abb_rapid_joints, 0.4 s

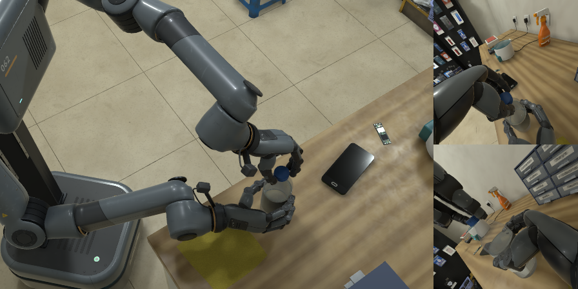R joints 17 17 -15 92 29 -22 76, 718 -122 89, 47 86 -20, 88 -48 0, 57, tips 17 9 124, 27 82 125, 6 83 124, -16 82 121. L joints 105 2 -91 25 -108 74 -86, 719 -123 179, 21 -15 -97, -75 -66 -7, 30, tips 17 -27 123, 26 -70 125, 6 -75 124, -13 -40 66. Torso joints 687. Camera 679 -672 1121, -10 53 -84, 98 19 1
T_ROB_R: MoveAbsJ [17.3,17.0,-15.4,91.5,28.7,-22.2,75.8], vmax, fine, tool0;
T_ROB_R: g_MoveTo 57.0;
T_ROB_R: Set_thumb [17.2,9.4,123.7];
T_ROB_R: Set_index [26.8,82.5,124.7];
T_ROB_R: Set_middle [5.6,83.3,124.5];
T_ROB_R: Set_ring [-15.7,82.0,120.9];
T_ROB_L: MoveAbsJ [104.7,1.5,-90.6,24.8,-107.6,73.9,-85.6], vmax, fine, tool0;
T_ROB_L: g_MoveTo 29.5;
T_ROB_L: Set_thumb [17.1,-26.6,123.3];
T_ROB_L: Set_index [25.6,-70.2,124.8];
T_ROB_L: Set_middle [5.6,-75.0,124.2];
T_ROB_L: Set_ring [-13.1,-40.1,66.5];
Set_torso [686.7];

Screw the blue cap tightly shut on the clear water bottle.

T_ROB_R: MoveAbsJ [17.3,17.0,-15.3,91.5,28.8,-22.3,75.8], vmax, fine, tool0;
T_ROB_R: g_MoveTo 42.2;
T_ROB_R: Set_thumb [20.9,50.5,113.6];
T_ROB_R: Set_index [26.8,60.5,121.7];
T_ROB_R: Set_middle [5.6,70.2,122.5];
T_ROB_R: Set_ring [-18.8,77.5,120.6];
T_ROB_L: MoveAbsJ [104.6,1.4,-90.6,24.6,-107.6,73.9,-85.7], vmax, fine, tool0;
T_ROB_L: g_MoveTo 11.7;
T_ROB_L: Set_thumb [17.6,-37.2,121.0];
T_ROB_L: Set_index [25.2,-63.5,123.4];
T_ROB_L: Set_middle [5.6,-70.0,123.2];
T_ROB_L: Set_ring [-13.1,-40.1,64.9];
